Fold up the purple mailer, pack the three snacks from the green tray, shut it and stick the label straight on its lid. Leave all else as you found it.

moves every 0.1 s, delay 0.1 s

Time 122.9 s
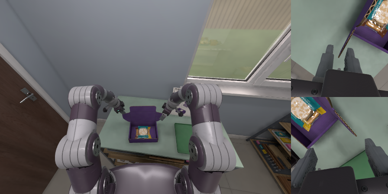C544 R537663367481596518548493588091e547557307 L456664375524595522530515406024e446563311

R494500521508481500500
R498499507
hold
hold
R501503500500500500460 L500503498
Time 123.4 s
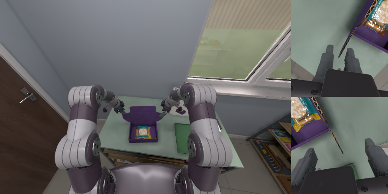C544 R535663375476595522527485595091e548561311 L456664375524595523530515406024e446563311

R501509501500501501460 L500508497499500501500
R501515501499504501460 L500514496498497500500
R501521499498507502466 L500520497498492498500
R500525499498510502500 L500524498498489498500
R500525499497513503500 L500523498498487498500
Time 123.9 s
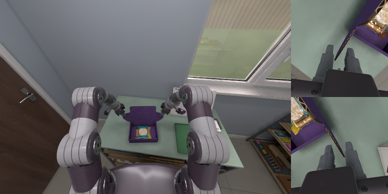C544 R535670375476595521532487594024e548565314 L456670374523595521536512407024e446566313

R500516496496519503500 L500514496497482497500
R500505492495525503500 L501504493496476497500
R498499489495528503500 L502499489495472497500
R497498488496528502500 L503498488495472497500
R496499489496528502500 L505499489496472498500
